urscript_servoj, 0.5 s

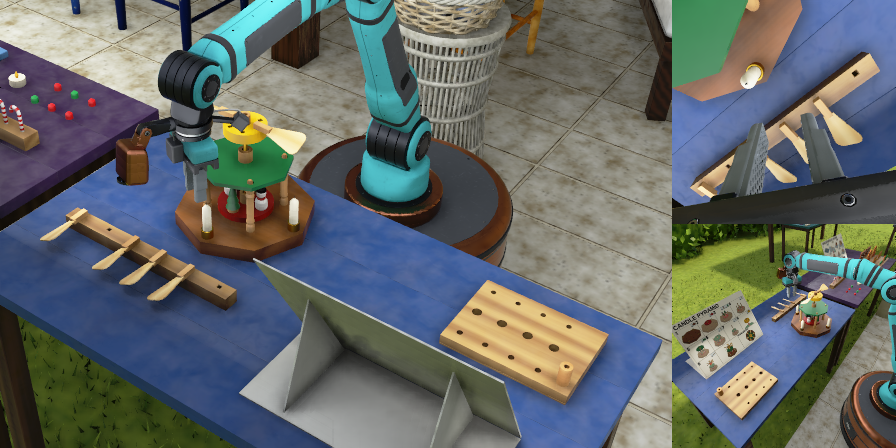R joints -1 20 74 0 85 29, 862 13 174, 0 0 -100, 46 89 0, 30. Camera 1942 958 1230, -67 -40 -62, -54 84 5
servoj([-0.0170, 0.3527, 1.2996, -0.0009, 1.4876, 0.5001])
rq_move(185)

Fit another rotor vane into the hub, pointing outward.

servoj([-0.0400, 0.4800, 1.2819, 0.0053, 1.3721, 0.0738])
